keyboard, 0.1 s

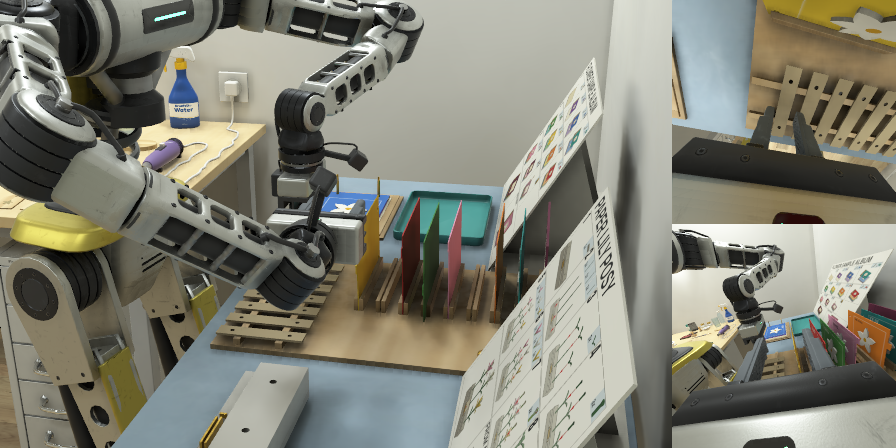R -5 401 1081, 24 0 97, 97 0 -24, 50. L -57 535 1292, 0 100 0, -23 0 -97, 28. Base. Camera 585, -1 36 93, 100 1 0

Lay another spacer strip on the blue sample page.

L> f3
